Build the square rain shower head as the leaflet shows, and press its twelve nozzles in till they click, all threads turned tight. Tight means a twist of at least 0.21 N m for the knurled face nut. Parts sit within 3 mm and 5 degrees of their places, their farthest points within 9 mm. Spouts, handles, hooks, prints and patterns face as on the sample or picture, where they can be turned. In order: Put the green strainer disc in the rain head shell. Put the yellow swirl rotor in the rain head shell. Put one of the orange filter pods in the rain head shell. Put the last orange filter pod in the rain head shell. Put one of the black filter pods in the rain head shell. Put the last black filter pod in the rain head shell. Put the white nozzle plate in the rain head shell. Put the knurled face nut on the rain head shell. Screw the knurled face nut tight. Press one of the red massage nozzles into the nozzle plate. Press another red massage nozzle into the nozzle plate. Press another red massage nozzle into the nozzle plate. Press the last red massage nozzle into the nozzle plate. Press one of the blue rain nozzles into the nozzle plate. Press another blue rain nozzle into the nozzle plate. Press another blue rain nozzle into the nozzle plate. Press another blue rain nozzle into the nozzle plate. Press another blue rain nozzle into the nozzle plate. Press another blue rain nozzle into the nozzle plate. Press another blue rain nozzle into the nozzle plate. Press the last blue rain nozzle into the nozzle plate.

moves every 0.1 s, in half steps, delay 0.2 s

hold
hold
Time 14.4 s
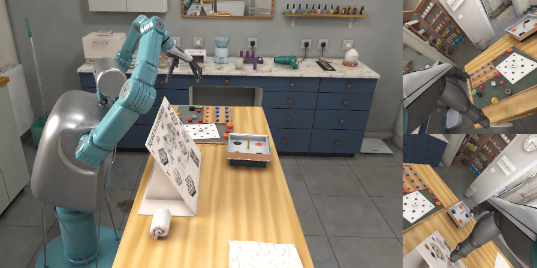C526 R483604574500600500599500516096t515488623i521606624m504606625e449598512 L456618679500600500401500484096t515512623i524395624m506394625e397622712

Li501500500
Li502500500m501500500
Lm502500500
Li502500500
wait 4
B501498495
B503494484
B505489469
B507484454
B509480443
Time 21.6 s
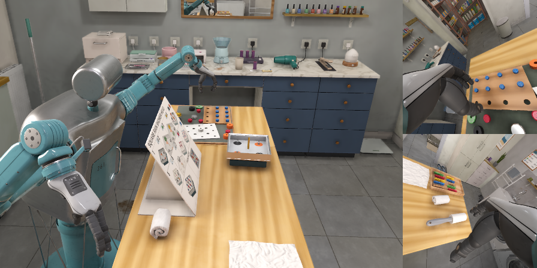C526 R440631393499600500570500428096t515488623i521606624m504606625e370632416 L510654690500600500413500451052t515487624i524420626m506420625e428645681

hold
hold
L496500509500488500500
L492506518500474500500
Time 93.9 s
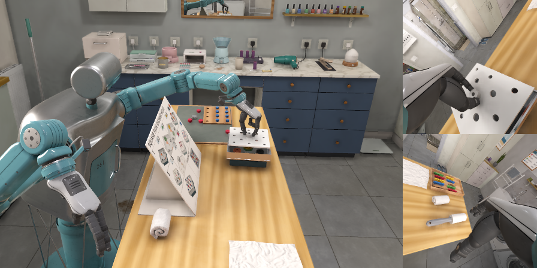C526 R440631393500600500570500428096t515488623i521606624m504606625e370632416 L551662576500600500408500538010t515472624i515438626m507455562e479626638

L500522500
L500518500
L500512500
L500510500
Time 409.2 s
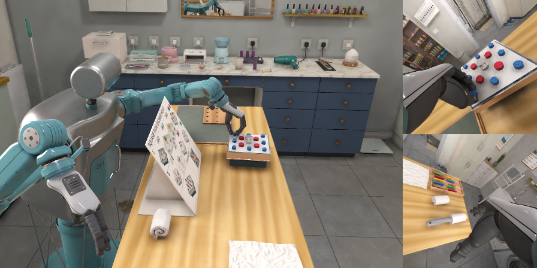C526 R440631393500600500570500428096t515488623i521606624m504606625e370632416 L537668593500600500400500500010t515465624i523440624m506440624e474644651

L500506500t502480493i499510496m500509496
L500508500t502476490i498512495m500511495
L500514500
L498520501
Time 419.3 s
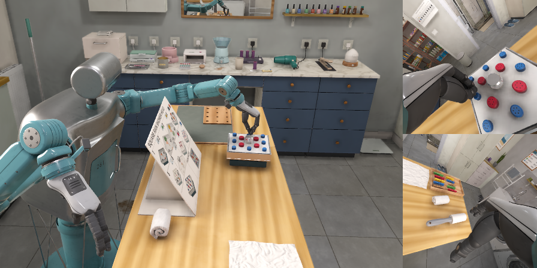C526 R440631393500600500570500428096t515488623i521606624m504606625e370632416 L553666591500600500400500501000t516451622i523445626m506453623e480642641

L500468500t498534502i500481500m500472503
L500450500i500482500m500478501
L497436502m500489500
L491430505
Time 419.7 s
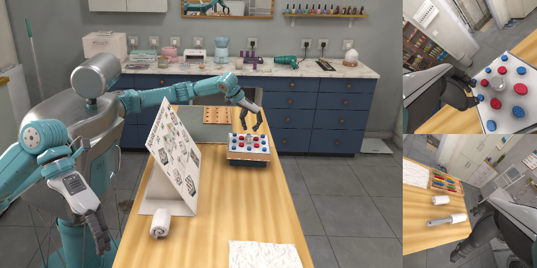C526 R440631393500600500570500428096t515488623i521606624m504606625e370632416 L553661591500600500400500501032t515476624i525429626m506429626e480640640

L487432510t500501501m501499500
L484442512
L483456514t500499500
L485472513
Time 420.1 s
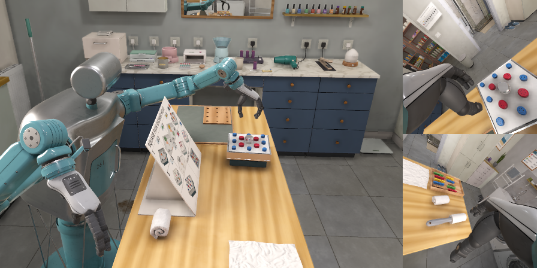C526 R440631393500600500570500428096t515488623i521606624m504606625e370632416 L551646593500600500400500501047t515485624i524422626m506422625e481634638

L491484508
L495492503
L498498501
hold
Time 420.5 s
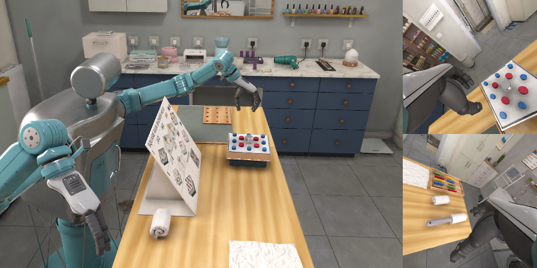C526 R440631393500600500570500428096t515488623i521606624m504606625e370632416 L548641595500600500400500501046t515484624i524422626m507422625e480631639

hold
hold
hold
hold
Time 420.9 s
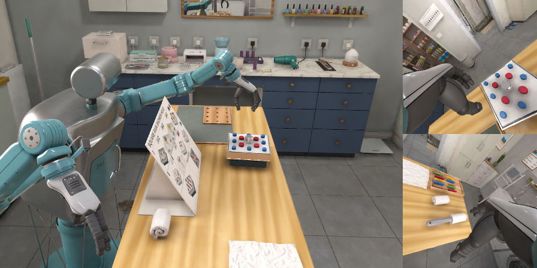C526 R440631393500600500570500428096t515488623i521606624m504606625e370632416 L548641595500600500400500501046t515484624i524422626m507422625e480631639

hold
hold
hold
hold
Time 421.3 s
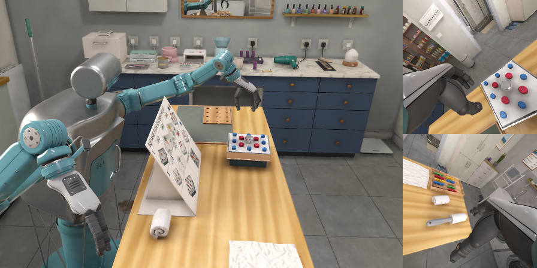C526 R440631393500600500570500428096t515488623i521606624m504606625e370632416 L548641595500600500400500501046t515484624i524422626m507422625e480631639

done
